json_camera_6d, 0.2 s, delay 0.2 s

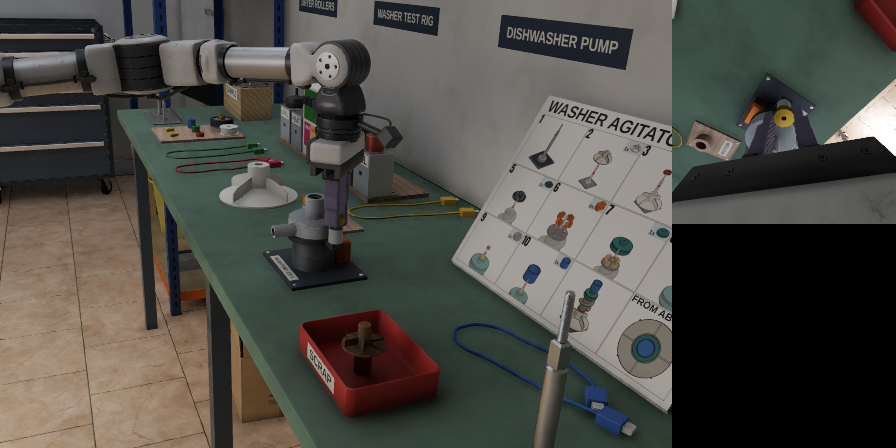R 0 -14 995, -3 94 35, -33 32 -89, 26. Camera 448, 4 -93 -35
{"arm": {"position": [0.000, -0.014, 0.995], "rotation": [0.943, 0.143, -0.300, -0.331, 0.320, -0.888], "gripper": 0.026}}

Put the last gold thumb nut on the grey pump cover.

{"arm": {"position": [0.000, -0.013, 0.995], "rotation": [0.310, 0.355, -0.882, -0.950, 0.084, -0.300], "gripper": 0.000}}
